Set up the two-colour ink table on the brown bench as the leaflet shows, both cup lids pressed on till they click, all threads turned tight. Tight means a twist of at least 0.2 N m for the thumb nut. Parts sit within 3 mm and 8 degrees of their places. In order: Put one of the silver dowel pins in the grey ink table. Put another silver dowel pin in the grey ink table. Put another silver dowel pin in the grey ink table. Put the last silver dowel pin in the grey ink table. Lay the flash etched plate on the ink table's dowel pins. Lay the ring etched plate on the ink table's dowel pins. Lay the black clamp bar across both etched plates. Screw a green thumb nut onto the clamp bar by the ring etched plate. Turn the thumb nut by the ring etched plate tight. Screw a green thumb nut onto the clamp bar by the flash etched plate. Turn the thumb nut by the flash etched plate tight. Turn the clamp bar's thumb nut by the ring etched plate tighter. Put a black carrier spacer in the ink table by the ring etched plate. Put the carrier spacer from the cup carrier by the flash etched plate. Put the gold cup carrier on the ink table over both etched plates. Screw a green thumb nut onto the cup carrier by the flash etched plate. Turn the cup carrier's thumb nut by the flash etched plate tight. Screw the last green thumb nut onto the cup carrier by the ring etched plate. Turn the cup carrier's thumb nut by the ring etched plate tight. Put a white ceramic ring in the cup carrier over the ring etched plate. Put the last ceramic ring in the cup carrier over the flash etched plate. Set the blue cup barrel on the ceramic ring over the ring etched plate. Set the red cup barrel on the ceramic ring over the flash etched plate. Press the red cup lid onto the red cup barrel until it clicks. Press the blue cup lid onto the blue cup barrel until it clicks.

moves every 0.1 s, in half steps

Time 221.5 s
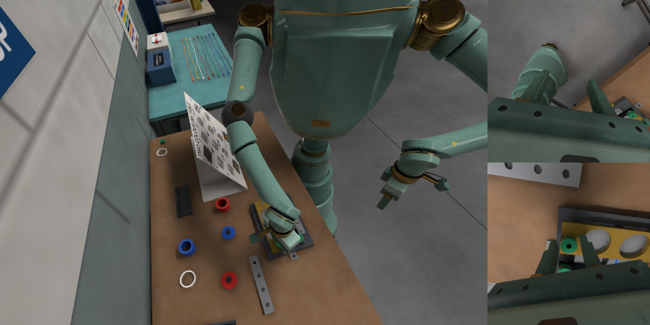C550 R513691315499600498441501580036e488602375 L600670341500600500428500431066e668601360

R502500501500390500500
R502500501500390500500
R499500502500388500500
R499498502500388500500
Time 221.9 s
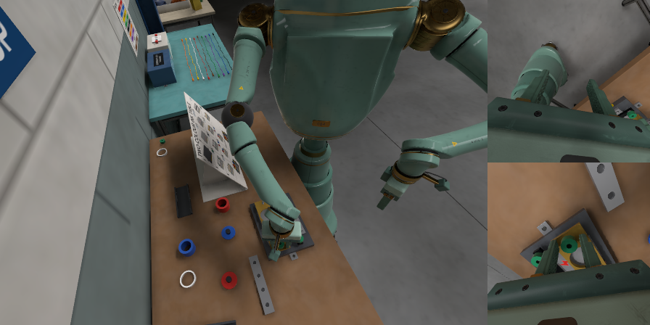C550 R513691315500600498400500499036e487603375 L600670341500600500428500431066e668601360

R500498500499390502500e501500498
R500500500499388502500
R500500500500388500500
R500500500502390501500
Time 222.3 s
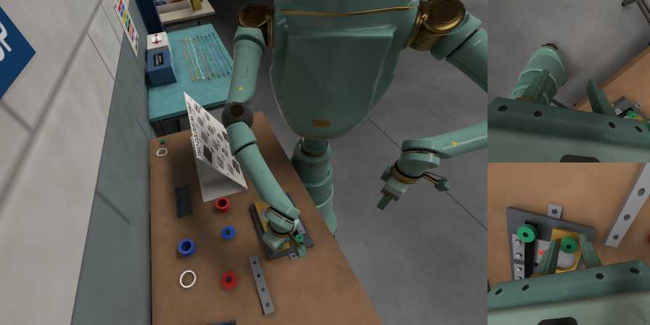C550 R513691315500600499435499424036e487604376 L601670341500600500428500431066e668601360

R499500502499390502500
R502498501500388500500e498498499
R500498500500388500500
R500498500500388500500
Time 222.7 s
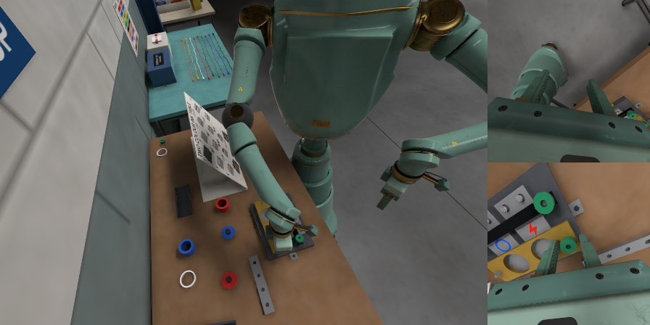C550 R513691315500600499513499401036e488604376 L600670341500600500428500431066e668601360

R499500502500388500500
R500500500499390502500
R500500500499390502500e500498500
R500500500500388500500
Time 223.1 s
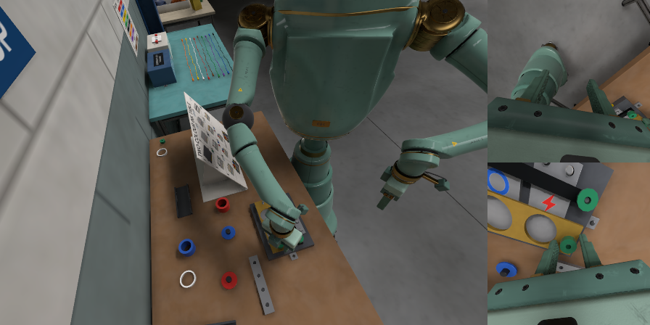C550 R513691315499600499583500444036e488605376 L600670341500600500428500431066e668601360

R500498500500390500500
R501498503500390500500
R499500502500390500500
R500500500500396500500e502498501
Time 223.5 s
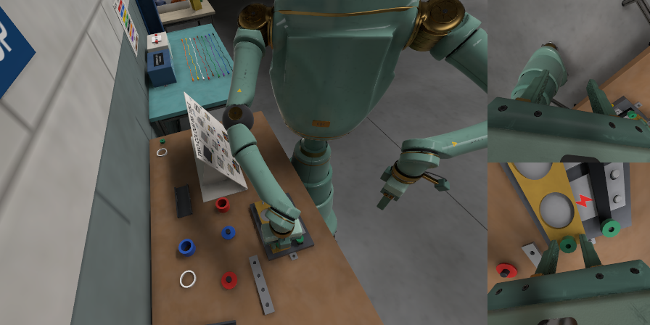C550 R513691315500600499599501515036e488606377 L600670341500600500428500431066e668601360

R500500500500436500500
R500498500500478500500
hold
hold
hold
